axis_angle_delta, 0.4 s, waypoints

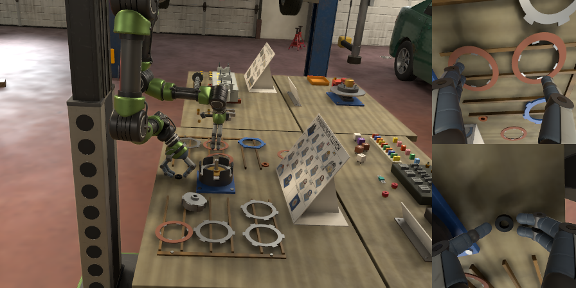R 208 -4 824, 8 -2 -100, -96 25 -9, 38, tips 0 -28 129, 12 27 131, -12 27 130. L 367 233 892, 0 0 -100, 16 99 0, 126, tips 0 76 145, 12 -74 147, -12 -74 146. Base. Camera 296 -1569 1650, 3 92 -40, 100 -1 5

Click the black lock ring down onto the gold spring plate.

right position: 0.0 0.0 0.1; gripper: 1.8; thumb: 0.0 0.8 -0.1; index: 0.0 -0.7 -0.1; middle: 0.0 -0.7 -0.1
left position: 0.0 0.0 0.0; rotation: 0.11 0.38 -0.92 0.8; thumb: 0.0 0.0 0.0; index: 0.0 0.0 0.0; middle: 0.0 0.0 0.0
base: 0.0 0.0 0.0
